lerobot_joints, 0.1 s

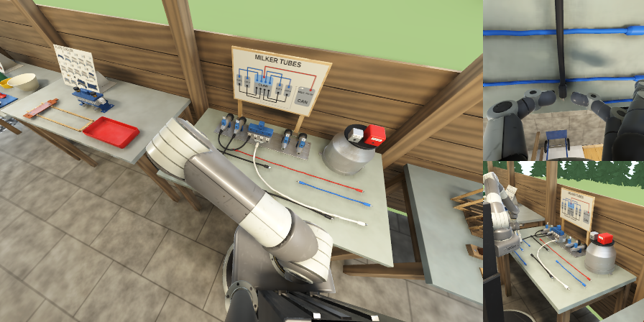R joints -66 52 -31 101 24 52 114, 447 356 39, -9 -5 -99, -40 -91 8, 24, tips 0 -25 157, 30 125 157, 0 22 160, -30 125 157. Torso joints 826. Base. Head 2 56. Camera 11 159 863, 56 2 -83, 3 -100 0
{"j1.pos": -65.8, "j2.pos": 52.3, "j3.pos": -31.0, "j4.pos": 100.7, "j5.pos": 24.4, "j6.pos": 51.6, "j7.pos": 114.1, "grip.pos": 16, "thumb_x.pos": 0.0, "thumb_y.pos": -24.8, "thumb_z.pos": 157.4, "index_x.pos": 30.3, "index_y.pos": 124.6, "index_z.pos": 156.9, "middle_x.pos": 0.0, "middle_y.pos": 22.5, "middle_z.pos": 159.8, "ring_x.pos": -30.3, "ring_y.pos": 124.7, "ring_z.pos": 156.8, "t1.pos": 826.3, "forward.pos": 0.0, "left.pos": 0.0, "turn_left.pos": 0.0, "pan.pos": 2.0, "tilt.pos": 56.0}

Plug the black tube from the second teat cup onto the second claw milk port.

{"j1.pos": -68.0, "j2.pos": 53.9, "j3.pos": -30.9, "j4.pos": 101.8, "j5.pos": 25.2, "j6.pos": 46.1, "j7.pos": 114.3, "grip.pos": 16, "thumb_x.pos": 0.0, "thumb_y.pos": -25.0, "thumb_z.pos": 157.4, "index_x.pos": 30.3, "index_y.pos": 124.7, "index_z.pos": 156.8, "middle_x.pos": 0.0, "middle_y.pos": 22.6, "middle_z.pos": 159.7, "ring_x.pos": -30.3, "ring_y.pos": 124.7, "ring_z.pos": 156.7, "t1.pos": 826.3, "forward.pos": -0.1, "left.pos": 0.0, "turn_left.pos": 0.0, "pan.pos": 2.0, "tilt.pos": 55.9}
